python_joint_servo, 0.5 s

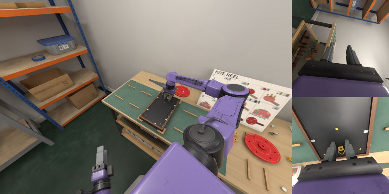R joints 65 95 102 94 -62 -92 103, 400 -573 41, 0 0 -100, 97 22 0, 30. L joints 59 38 63 137 -78 101 157, 368 -1 90, 90 -42 -8, 8 -3 100, 40. Torso joints 707. Base. Head -43 45. Camera 110 -56 624, 52 -48 -71, -68 -73 0
right.servo_j([1.126, 1.665, 1.786, 1.648, -1.074, -1.598, 1.805])
right.gripper.move(0.030)
left.servo_j([1.031, 0.655, 1.102, 2.389, -1.368, 1.768, 2.748])
left.gripper.move(0.040)
torso.move(0.707)
base.move(0.000, 0.000, 0.000)
head.move(-0.751, 0.786)

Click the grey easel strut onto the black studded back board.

right.servo_j([1.214, 1.902, 1.792, 1.757, -0.954, -1.718, 1.337])
right.gripper.move(0.070)
left.servo_j([1.030, 0.654, 1.101, 2.389, -1.371, 1.769, 2.747])
head.move(-0.750, 0.786)
